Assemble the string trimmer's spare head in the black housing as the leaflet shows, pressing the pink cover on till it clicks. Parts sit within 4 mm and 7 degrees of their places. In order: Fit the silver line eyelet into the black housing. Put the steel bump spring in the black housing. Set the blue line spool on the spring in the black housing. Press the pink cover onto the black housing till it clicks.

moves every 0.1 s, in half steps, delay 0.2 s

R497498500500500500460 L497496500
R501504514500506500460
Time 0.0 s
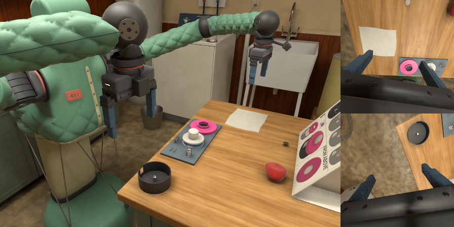C528 R479576374500600500563500577110e357540344 L589591490500600500437500422110e548555608

R509514537500516500460
R516526562500528500460
R520536579500536500460e549488510
R524540588499540498465e554484513
R525540592500542497500e562484517
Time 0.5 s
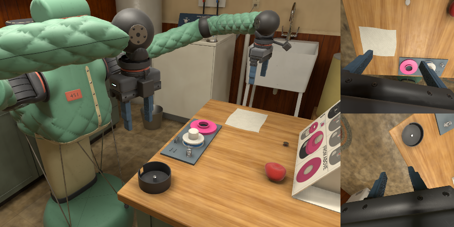C528 R482581384499600500574501567041e361540345 L589590490500600500437500422110e548555608

R525542592502542499500e566486519
R524542594502542499500e570484521
R525542592500542500500e576486524
R524540591502542499500e575486527
R524540591502542499500e578486530
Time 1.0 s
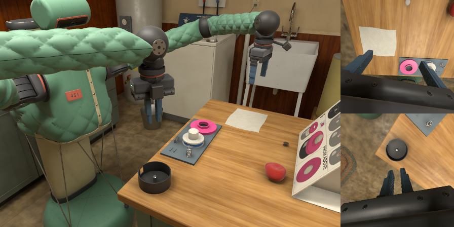C528 R489593408500600499594500534016e375533350 L589590490500600500437500422110e548555608

R525540592502542499500e581484535
R525542592500542500500
R524540591500542500500
R525542592500542497500e584488548
R525542592500542497500e584486554
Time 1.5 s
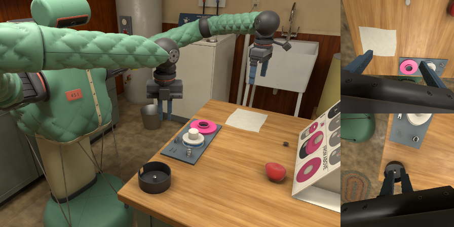C528 R497605433499600499600501495016e394527359 L589591490500600500437500422110e548555608

R523540589502542499500e582490555
R523542589502542499500
R520546573502534499500
R514548553502524499500
R505544529502514499500
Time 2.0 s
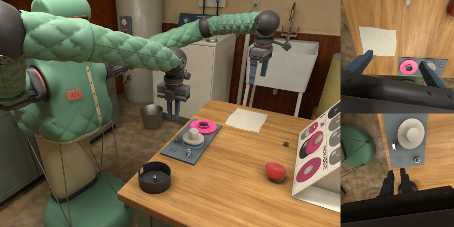C528 R504617457499600500591500458016e415522373 L589590490500600500437500422110e548555608

R500534513499506498500
R498520504
hold
R497498500502500499500
R497496500
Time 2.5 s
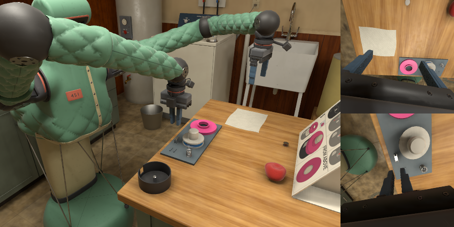C528 R506626463500600499587500450016e424524379 L589590489500600500437500422110e548555608

hold
hold
R497496500
R494494499
hold
hold
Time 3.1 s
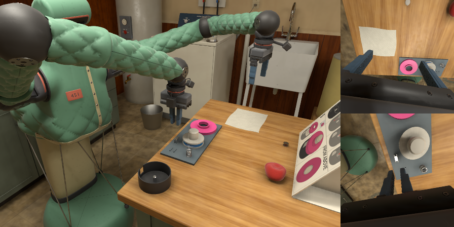C528 R506626463500600500587500450016e424525378 L589591490500600500437500422110e548555608

R498500501
R500520503e521514507
R501542504e529524508
R502556506e536534507
R503564508e541540506
R501562507e538540506
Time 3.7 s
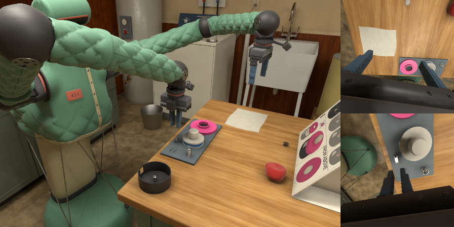C528 R506631464500600500587500450016e426526379 L589590490500600500437500422110e548555608

R498554504500500500500e532538505
R497538502e525532503
R497524500e518524501
R497512500
hold
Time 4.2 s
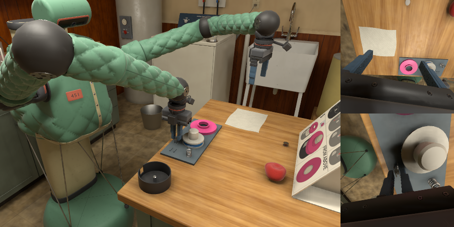C528 R507646465500600500587500450016e433533380 L589591490500600500437500422110e548555608

hold
hold
R497496500500500500484
hold
hold
hold
